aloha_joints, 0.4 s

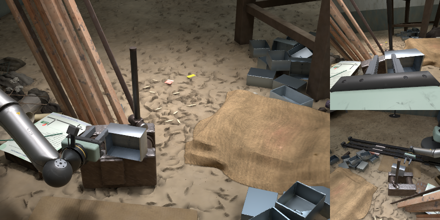R joints -4 115 -54 110 26 -111 -113, 455 -328 239, 99 -12 -5, -12 -99 0, 33. Torso joints 28. Base. Camera -538 -801 951, 83 22 -51, 24 -97 -2
[-0.078, 2.004, -0.951, 1.923, 0.452, -1.944, -1.981, 0.30, 0.028, 0.000, 0.000, 0.000]

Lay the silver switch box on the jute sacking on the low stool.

[0.046, 2.032, -0.866, 1.725, 0.398, -1.982, -2.159, 0.30, 0.027, 0.000, 0.000, 0.000]
